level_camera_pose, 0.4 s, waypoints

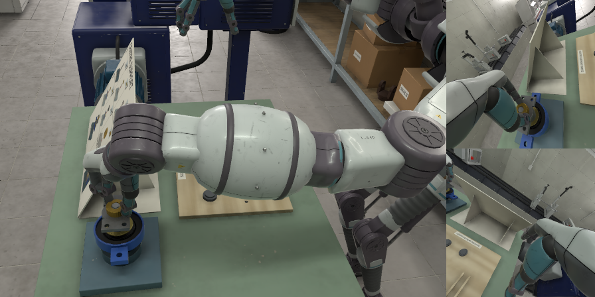R -15 459 1133, 0 100 0, -99 0 -14, 119, tips 21 -14 152, 30 130 154, 6 130 155. L -176 595 584, -1 100 -2, 75 0 -66, 15, tips 27 -34 153, 23 -81 155, 9 -56 78. Base. Camera 1658, 3 61 79, 100 -5 0
R496615533500600500401500486119t500500500i500500500m500500500 L456649396499600498575500434015t500500500i500500500m500500500 B500500500

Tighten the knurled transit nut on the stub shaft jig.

L456649396499600498573499431001t490475492i505529489
